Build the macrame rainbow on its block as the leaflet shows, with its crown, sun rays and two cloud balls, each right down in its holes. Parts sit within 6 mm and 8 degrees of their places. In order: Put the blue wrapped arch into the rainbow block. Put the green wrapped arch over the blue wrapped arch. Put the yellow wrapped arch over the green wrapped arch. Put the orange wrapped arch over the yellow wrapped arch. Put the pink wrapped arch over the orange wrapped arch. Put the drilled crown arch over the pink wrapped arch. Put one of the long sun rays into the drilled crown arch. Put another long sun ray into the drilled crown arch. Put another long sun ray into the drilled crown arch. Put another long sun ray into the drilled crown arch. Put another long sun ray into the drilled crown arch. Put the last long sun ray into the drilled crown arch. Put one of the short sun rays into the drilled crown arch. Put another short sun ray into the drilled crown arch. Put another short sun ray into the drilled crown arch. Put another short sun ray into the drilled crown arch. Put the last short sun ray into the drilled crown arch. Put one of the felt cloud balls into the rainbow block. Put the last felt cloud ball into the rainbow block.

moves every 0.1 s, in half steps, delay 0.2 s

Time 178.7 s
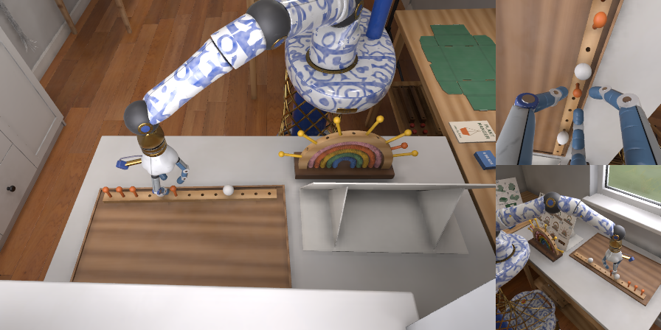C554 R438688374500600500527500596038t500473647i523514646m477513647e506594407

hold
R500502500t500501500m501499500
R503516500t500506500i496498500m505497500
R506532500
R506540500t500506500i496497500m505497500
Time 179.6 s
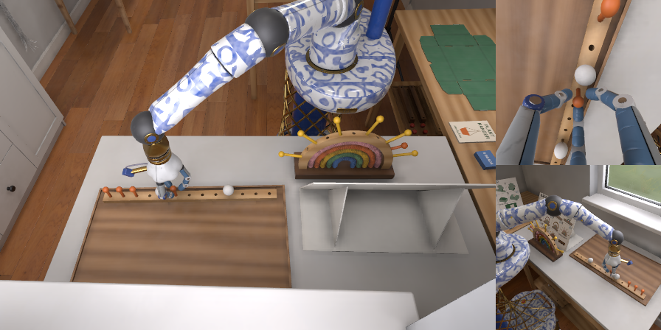C554 R440697374500600500526500596022t500482647i518511646m484509647e506598406

Rt500506500i496498500m505497500
Rt500506499i496498500m505497499
Rt500506499i496497500m506497499
R500500500t500505500i496497500m505497500
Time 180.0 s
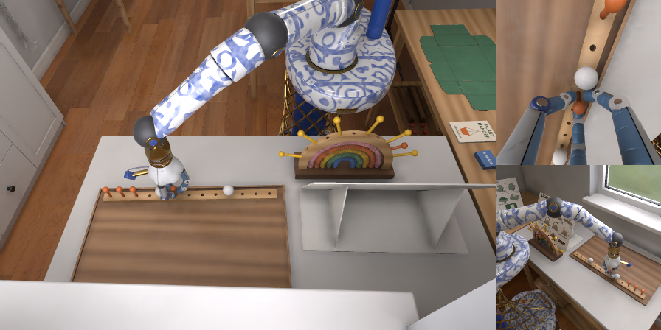C554 R440699374500600500526500596010t500489647i514508647m489506647e505600406

Rt500499500i498499500m501500500
Rt500503498i496498497m505497497
Rt500506496i492495495m509495494
R500488500t500507496
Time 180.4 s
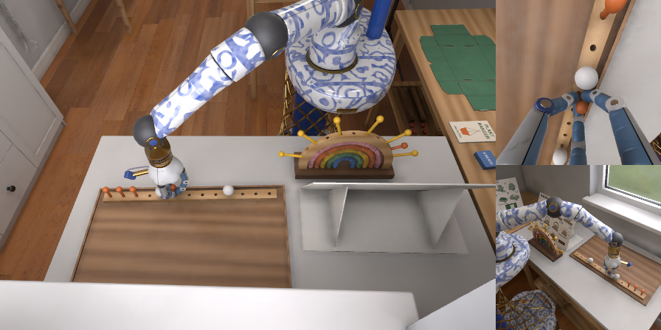C554 R440699374500600500526500596005t500491647i512507647m492505648e505600406

R501472502t500505498i494497497m507496496
R503448500501494502500m506497496
R510428499504488502500i493497497
R529414496508478501500
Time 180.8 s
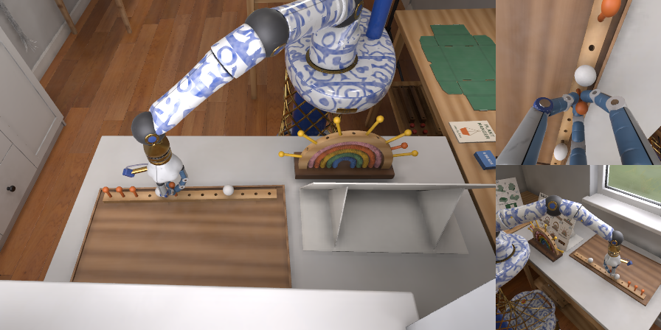C554 R440695374500600500526500597003t500493646i511506646m493504647e506598406

R549412495513470502500
R564414492514466504500t500505497i492496496m508496496
R573420492515464502500t500506496i491495495m509495495
R581426496514464501500i490495495
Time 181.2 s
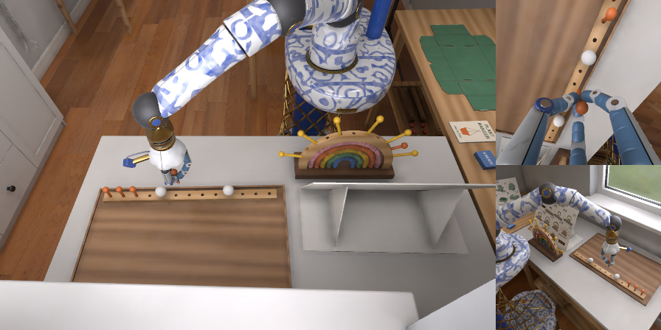C554 R448675373496600507506493600003t500493646i511506646m492504646e517582405

R585432497514464501500
R588436498515464502500t500506497m509496495
R591440498515464502500
R595442500514464501500
